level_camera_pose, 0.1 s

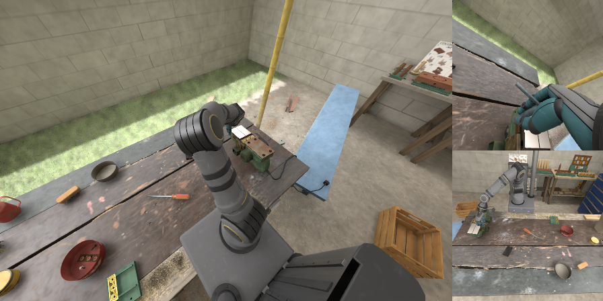R 18 573 590, 1 100 -4, -8 4 100, 3, tips 13 29 104, 21 44 106, 5 46 105. Base. Head -38 52. Camera 1561, 0 78 62, 100 0 0
R505643398501600496492504600003t500500500i500500500m500500500 B500500500 E500500

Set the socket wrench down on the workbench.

R487653402501600500514500599000t501509497i499495498m499495497
